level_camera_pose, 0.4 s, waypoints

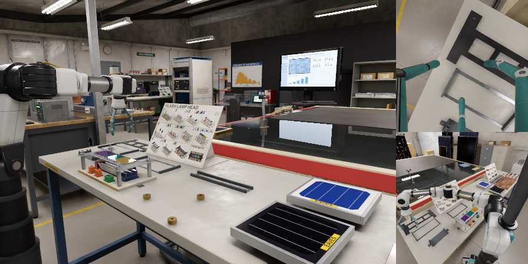R -496 286 1653, -9 99 10, 69 14 -71, 110, tips 0 -62 200, 53 31 200, -53 30 200. Base. Camera 374, 0 18 98, 100 2 0
R376571663491599510569514429110t500500500i500500500m500500500 B500500500

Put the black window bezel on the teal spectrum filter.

R379572663490599511569515429111 B500506500
